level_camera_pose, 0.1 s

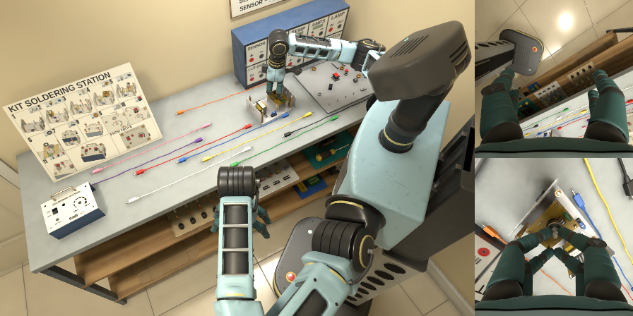R 99 884 877, -1 100 -1, -22 -2 -98, 6, tips 19 -9 130, 19 13 131, -19 7 130, -19 -7 131. L -31 747 282, -1 100 0, -99 -1 14, 112, tips 19 66 131, 19 -66 131, -19 -66 131, -19 66 131. Base. Camera 963, -4 84 54, 100 5 0
R525721469499600499478498402006t500500500i500500500m500500500r500500500 L492687321499600500401499514112t500500500i500500500m500500500r500500500 B500500500

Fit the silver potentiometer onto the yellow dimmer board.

R525721469499600499478499402017t500494500i500505500m500507500r500493500
